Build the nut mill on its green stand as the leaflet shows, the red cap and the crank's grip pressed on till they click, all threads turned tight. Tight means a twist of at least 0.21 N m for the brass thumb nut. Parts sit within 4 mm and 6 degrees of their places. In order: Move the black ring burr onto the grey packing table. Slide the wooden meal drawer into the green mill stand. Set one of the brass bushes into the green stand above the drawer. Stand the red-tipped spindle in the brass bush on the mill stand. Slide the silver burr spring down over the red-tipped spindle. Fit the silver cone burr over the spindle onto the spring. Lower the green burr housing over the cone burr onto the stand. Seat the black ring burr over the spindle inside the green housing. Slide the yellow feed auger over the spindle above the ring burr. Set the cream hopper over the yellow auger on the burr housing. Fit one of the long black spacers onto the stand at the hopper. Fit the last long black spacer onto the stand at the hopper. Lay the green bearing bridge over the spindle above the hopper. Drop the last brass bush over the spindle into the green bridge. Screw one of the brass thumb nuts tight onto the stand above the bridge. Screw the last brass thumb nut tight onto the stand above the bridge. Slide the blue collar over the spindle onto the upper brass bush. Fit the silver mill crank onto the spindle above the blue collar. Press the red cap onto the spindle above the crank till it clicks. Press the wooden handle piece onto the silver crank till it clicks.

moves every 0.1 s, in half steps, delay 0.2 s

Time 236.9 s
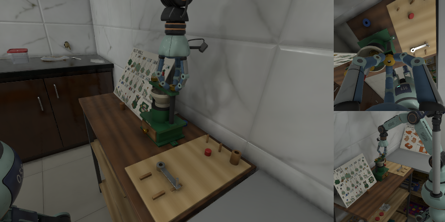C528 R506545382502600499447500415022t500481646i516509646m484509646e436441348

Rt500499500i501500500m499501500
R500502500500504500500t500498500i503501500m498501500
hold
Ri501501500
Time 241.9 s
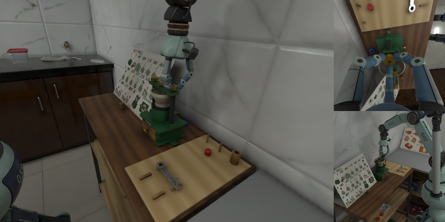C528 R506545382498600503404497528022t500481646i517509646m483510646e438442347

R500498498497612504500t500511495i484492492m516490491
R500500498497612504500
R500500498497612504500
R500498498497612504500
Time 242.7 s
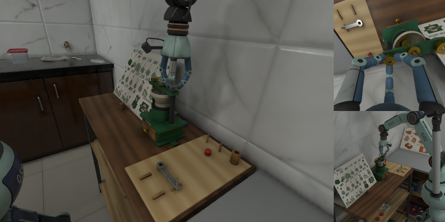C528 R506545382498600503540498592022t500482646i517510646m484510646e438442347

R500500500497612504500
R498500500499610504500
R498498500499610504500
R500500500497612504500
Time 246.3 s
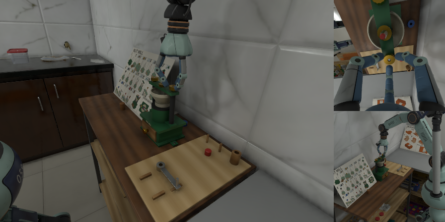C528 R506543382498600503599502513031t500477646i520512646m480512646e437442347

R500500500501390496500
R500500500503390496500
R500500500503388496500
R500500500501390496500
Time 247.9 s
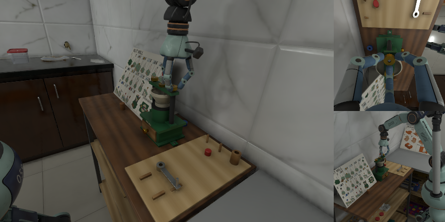C528 R506545382498600503402499482026t500479646i519511646m482510647e438442347

Ri497498500m500501500
Rt500505498i496497498m507496497
R500500500t500510496i490494495m513492494
hold
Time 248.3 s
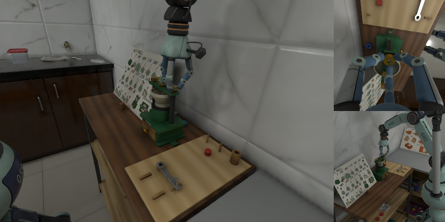C528 R506545382498600503402499480023t500480646i516509646m483510647e438442347

Ri490494495
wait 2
R500500500500546502500t500513495i485491492m517491491
R498500500498592502500t500515494i483490490m520489489
R498500500497610504500t500516492i481490488m520488487
R498500500497612504500t500518491i478489486m523486485
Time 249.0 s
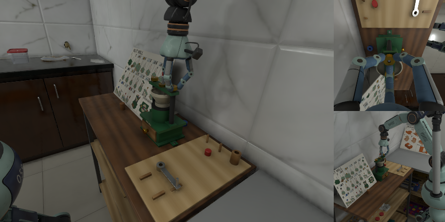C528 R506545382498600503401498513022t500481646i516509646m484510646e438442347

R498500500499612504500t500520489i476488484m525484483
R498498502499612504500t500521489i475487483m526483482
R498498502499612506500
R498500502497610506500
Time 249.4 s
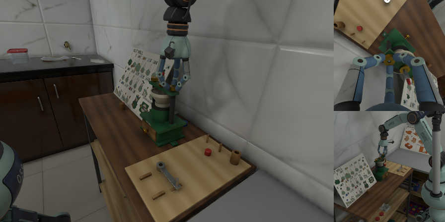C528 R506545382499600503444497583021t500481646i516509645m485510646e437442347

R498500502497612504500
R498498502497612504500
R498498502499612504500
R500500502499612504500
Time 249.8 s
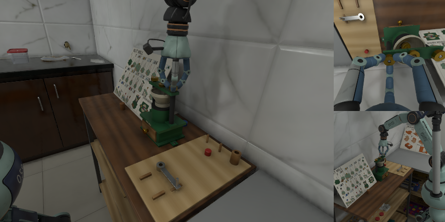C528 R506545382498600502523498597021t500482646i516509645m484510646e438442347

R499498504499612504500
R499498504499610504500
R500500502499610504500
R500500502499612504500
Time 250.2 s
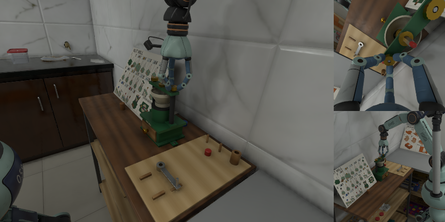C528 R506545382498600503588500548021t500481646i516509645m484510646e438442347

R500498502499612504500i474488483m525483482
R500498502499610504500
R502498502499612504500
R502498502499610504500
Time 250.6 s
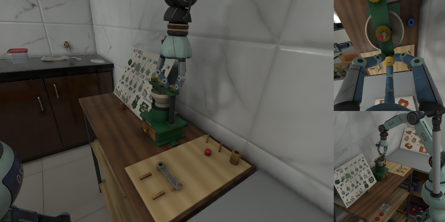C528 R506545382498600503591503458021t500482646i516509645m484510646e438442347

R502500502499612504500
R500500502499612504500
R500498500498612502500
R500498500497612504500
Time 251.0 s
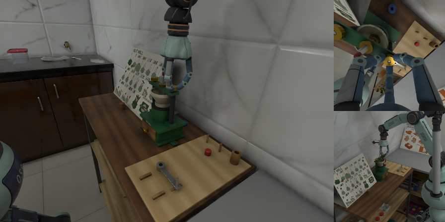C528 R506545382498600503540504408021t500482646i515509645m484510646e438442347

R500498500499610504500
R500500500500610502500
R500500500498612502500
R500498500497604504500t500516492i481490489m520487488
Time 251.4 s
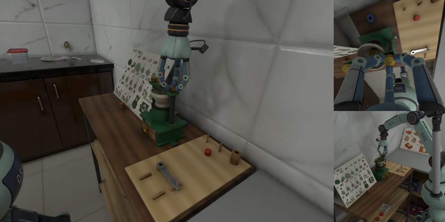C528 R506545382498600503458502409021t500482646i515509645m484510646e438442347

R500498500500564502500t500506498i493496497m507495497
R500500500500524500500t500499500i501501500m499500500
Rt500497500i502502500m498501500
R500500500
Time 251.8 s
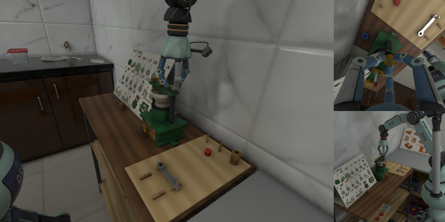C528 R506545382498600503420501440024t500480646i517510646m483511647e438442347

hold
R500500500500492500500
R500496500500454500500
R500492500502412498500
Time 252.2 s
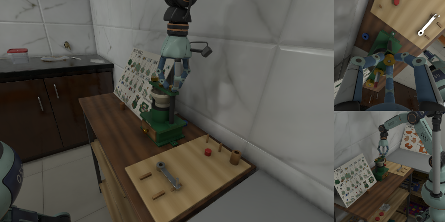C528 R506545382498600503421500439027t500478646i518511646m482511647e438442347

R500492500503394496500
R500496500503390496500i500499500
R500500500503390496500i501500500m499500500
R500502500501390496500t500499500
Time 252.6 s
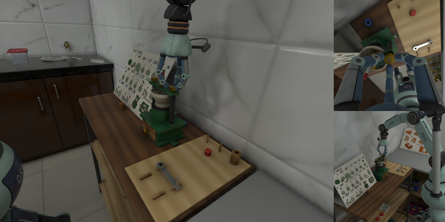C528 R506543382498600503482503402027t500478646i518511646m482511647e437442347

R500500500501390496500i502501501m498500500
R498500500503390496500
R500500500503390496500t500499501
R500500500503390496500
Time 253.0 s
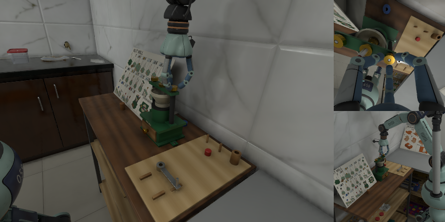C528 R506544382498600503560503420030t500477646i520512646m480511647e437442347

R500500500501390496500
R500500500501388496500
R500500500503390496500
R500500500502390498500
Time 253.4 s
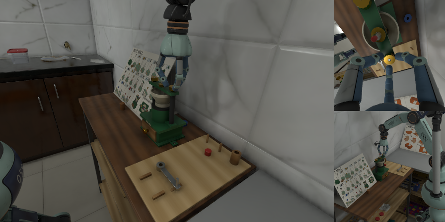C528 R506544382499600503600501501031t500477647i520512647m480511647e437442347

R500500500501388496500
R500500502501390496500
R500500502503390496500
R500500500503390496500
